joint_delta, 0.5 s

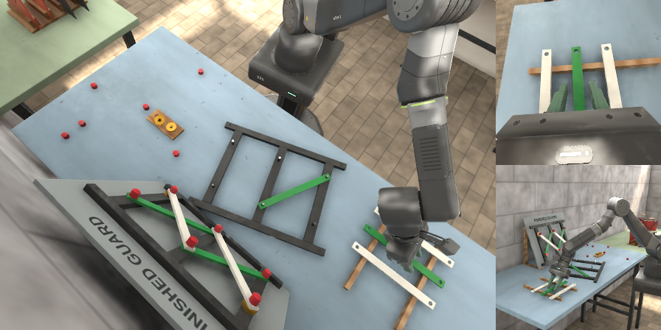R joints -48 58 62 43 32 115, 517 565 878, 9 65 -76, 99 -14 0, 38. Torso joints 456. Camera 794 208 1564, -37 -17 -91, -52 85 5

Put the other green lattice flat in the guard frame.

R500501499499501502462
